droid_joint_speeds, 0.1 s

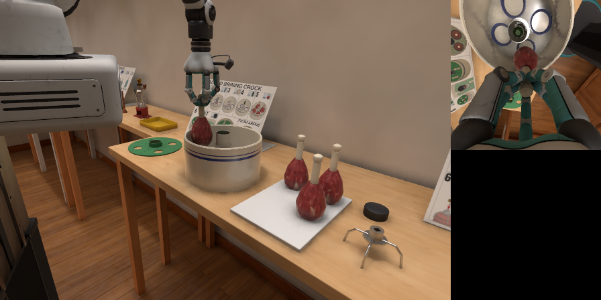R joints -46 29 111 0 40 -120, 400 359 1110, 0 0 -100, -97 24 0, 13, tips 0 -14 145, 13 -4 146, 9 12 145, -8 12 145, -13 -4 145. Torso joints 891. Base. Camera 170 -446 1269, 34 87 -36, 93 -36 2

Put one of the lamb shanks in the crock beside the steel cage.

[0.00, 0.47, -0.05, 0.00, -0.42, 0.00, 1.00, 0.000, 0.000, 0.000, 0.000, 0.000, 0.000, 0.000, 0.000, 0.000, 0.000, 0.000, 0.000, 0.000, 0.000, 0.000, 0.000, 0.000, 0.000, 0.00]
